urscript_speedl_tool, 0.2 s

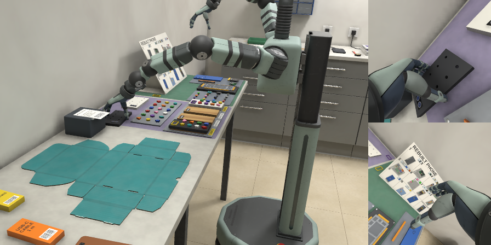R 95 228 2017, 0 100 0, -96 0 28, 81, tips 13 -10 103, 18 89 104, 3 90 105, -11 90 102. L -265 550 1465, 0 100 2, 98 0 -21, 75, tips 13 4 105, 18 -83 105, 3 -84 105, -11 -82 102. Base. Camera 557, 1 36 93, 100 -4 0

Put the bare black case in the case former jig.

speedl(in_tool([0.000, 0.000, 0.000, 0.00, 0.00, 0.00]), a=5) # right
rq_move(0) # right
set_thumb([0.000, 0.000, 0.000]) # right
set_index([0.000, 0.000, 0.000]) # right
set_middle([0.000, 0.000, 0.000]) # right
set_ring([0.000, 0.000, 0.000]) # right
speedl(in_tool([0.000, -0.001, -0.010, 0.00, 0.00, 0.00]), a=5) # left
rq_move(69) # left
set_thumb([0.001, -0.043, 0.000]) # left
set_index([0.000, 0.026, 0.003]) # left
set_middle([0.000, 0.019, 0.002]) # left
set_ring([0.000, 0.000, 0.000]) # left
set_base([0.000, 0.000, 0.00])
